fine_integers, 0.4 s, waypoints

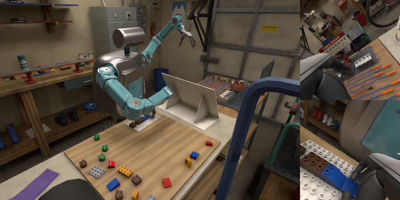R 292 -114 20, -3 -26 -97, -97 24 -4, 16, tips 16 25 107, 17 67 108, 7 45 63. L 347 478 408, 0 0 -100, -100 0 0, 96, tips 15 12 123, 21 -106 124, 4 -106 125. Base. Camera 760 -1003 657, -40 80 -45, 89 46 1
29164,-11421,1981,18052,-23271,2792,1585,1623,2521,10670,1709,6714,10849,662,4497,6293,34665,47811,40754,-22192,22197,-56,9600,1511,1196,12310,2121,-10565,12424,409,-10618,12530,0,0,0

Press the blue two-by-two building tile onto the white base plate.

29135,-11215,1883,18046,-23275,2793,98,1560,3581,10186,1927,5402,10270,663,4507,6295,34714,47811,40714,-22175,22187,-82,9600,1511,1196,12310,2121,-10565,12424,409,-10618,12530,-12,-2,1
